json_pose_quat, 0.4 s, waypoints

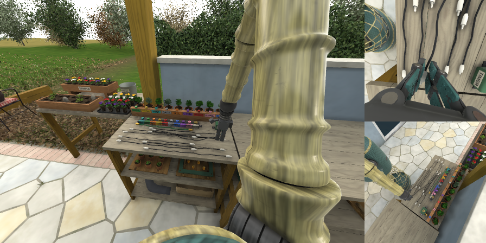R 447 -580 94, 0 1 -100, 59 -81 -1, 12. Base. Head -36 35. Camera 123 -52 616, 66 -48 -57, -59 -81 0
{"arm": {"position": [0.447, -0.580, 0.094], "rotation": [0.003, -0.950, -0.311, 0.000], "gripper": 0.012}, "base": [0.000, 0.000, 0.000], "head": [-0.626, 0.611]}

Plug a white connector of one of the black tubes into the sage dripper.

{"arm": {"position": [0.383, -0.633, 0.104], "rotation": [0.001, -0.951, -0.311, 0.002], "gripper": 0.000}}
